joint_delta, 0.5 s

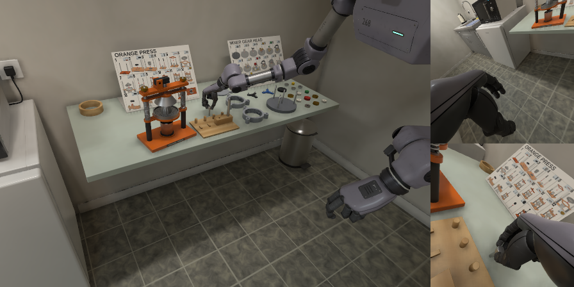R joints -3 27 72 1 -42 47, 425 -549 834, 0 0 -100, 77 -64 0, 11, tips 14 33 124, 22 59 125, 5 59 125, -11 40 66, -27 38 59. L joints -48 12 139 15 -60 5, 200 256 947, -14 -15 -98, -99 10 12, 59, tips 15 -9 124, 24 -84 125, 5 -84 126, -11 -40 66, -27 -37 60. Torso joints 690. Base. Camera 654 650 1479, -18 -79 -58, -98 18 6

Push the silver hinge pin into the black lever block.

R490511530509479503489t502518494i499490497m500493497r500500494l500500496 L500499500500500499499t500500500i500500500m500500500r500499499l500500500
